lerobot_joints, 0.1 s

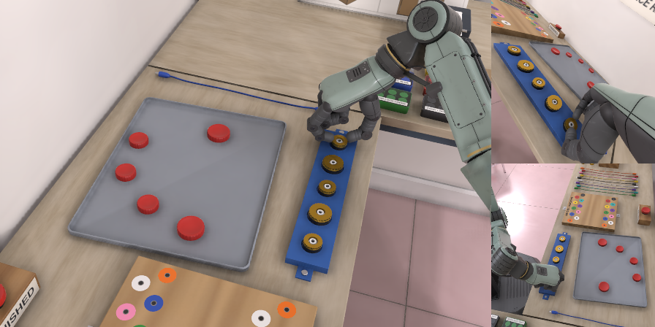R joints 76 9 107 37 -102 -63, 309 -393 21, 0 0 -100, 100 0 0, 11, tips 23 34 129, 24 76 131, 8 54 76, -13 51 67. Torso joints 618. Camera 563 356 681, -8 -72 -69, -100 6 5
{"j1.pos": 75.6, "j2.pos": 9.2, "j3.pos": 106.6, "j4.pos": 36.5, "j5.pos": -102.3, "j6.pos": -63.1, "grip.pos": 10, "thumb_x.pos": 22.9, "thumb_y.pos": 34.2, "thumb_z.pos": 129.2, "index_x.pos": 23.5, "index_y.pos": 75.5, "index_z.pos": 130.6, "middle_x.pos": 8.4, "middle_y.pos": 53.8, "middle_z.pos": 75.7, "ring_x.pos": -13.4, "ring_y.pos": 51.3, "ring_z.pos": 67.3, "t1.pos": 617.9}

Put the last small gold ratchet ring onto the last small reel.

{"j1.pos": 75.6, "j2.pos": 9.2, "j3.pos": 106.6, "j4.pos": 36.5, "j5.pos": -102.3, "j6.pos": -63.1, "grip.pos": 10, "thumb_x.pos": 22.9, "thumb_y.pos": 33.2, "thumb_z.pos": 129.2, "index_x.pos": 23.5, "index_y.pos": 76.5, "index_z.pos": 130.6, "middle_x.pos": 8.4, "middle_y.pos": 54.0, "middle_z.pos": 76.3, "ring_x.pos": -13.3, "ring_y.pos": 50.9, "ring_z.pos": 67.5, "t1.pos": 618.0}
